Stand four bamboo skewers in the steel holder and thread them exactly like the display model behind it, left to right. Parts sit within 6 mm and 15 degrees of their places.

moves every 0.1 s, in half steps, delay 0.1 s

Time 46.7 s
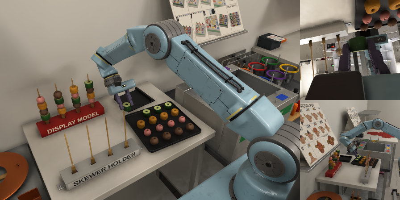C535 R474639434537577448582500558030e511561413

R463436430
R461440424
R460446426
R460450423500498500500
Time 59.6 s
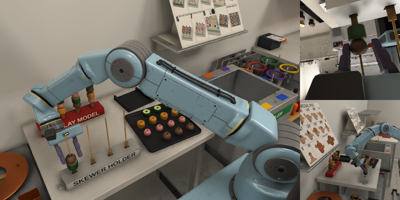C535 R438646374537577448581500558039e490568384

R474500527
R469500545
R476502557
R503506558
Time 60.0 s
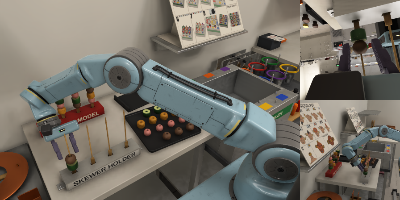C535 R434646380537577448581500558039e488575386

R530506553
R558506552
R575508554
R584508559
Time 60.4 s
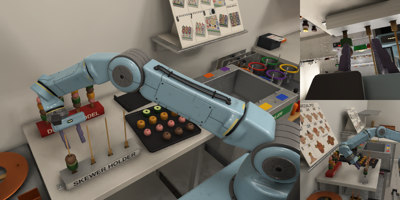C535 R439647392537577448581500558039e491574393

R584508559
R584510559
R584510559
R579508561
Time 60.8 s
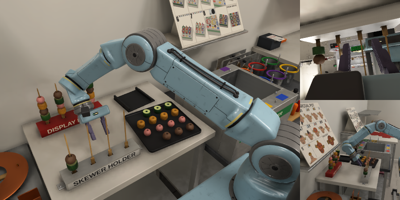C535 R457649405537577448581500558039e500564401

R574510565
R572514573
R567516577
R559518580
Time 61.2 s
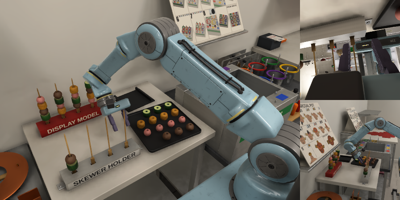C535 R474651419537577448581500558039e508561409

R554518581
R542516569
R530512550500500500500
R513506526
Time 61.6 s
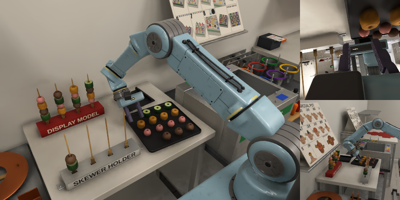C535 R486655437537577448581500558039e514566419

R506502510
hold
hold
R503518495
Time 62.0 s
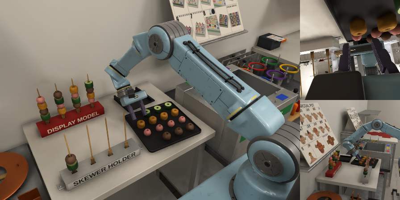C535 R487656439537576448581500558039e515567420

R507538490
R510546494
R508540498
R504522500
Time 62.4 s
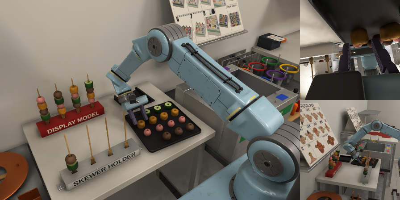C535 R489662438538576448581500558039e514570421

R502508501
hold
R500500500500500500490
hold
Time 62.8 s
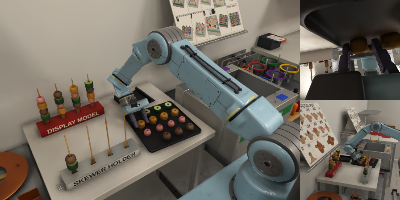C535 R489665438537576448581500558039e514571422

hold
hold
hold
hold
